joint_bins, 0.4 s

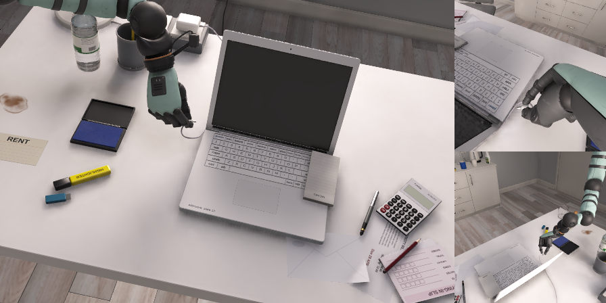R joints -5 11 72 64 -54 59, 459 -132 802, 44 7 -89, -26 -94 -20, 0, tips 14 38 124, 21 56 125, 5 44 65, -12 42 58, -27 39 53. Torso joints 396. Base. Camera 274 -936 1628, 23 63 -74, 97 -22 11

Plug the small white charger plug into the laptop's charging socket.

119 144 96 141 121 187 0 128 128 128 128 128 128 128 128 128 128 128 128 128 128 128 128 128 128 128
